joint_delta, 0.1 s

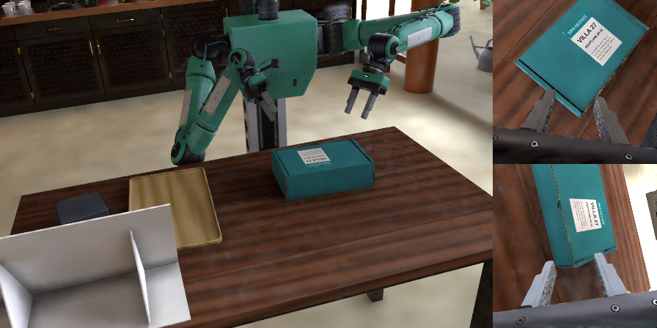R joints 43 19 -33 144 31 -115 -32, 472 -91 170, 69 31 -66, 70 -6 71, 50. L joints 110 52 -101 114 102 -56 1, 578 144 181, 28 -47 -84, -86 -51 0, 50. Torso joints 495. Base. Camera 1827 -383 749, -87 13 -48, 18 98 -7

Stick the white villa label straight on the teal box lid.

done
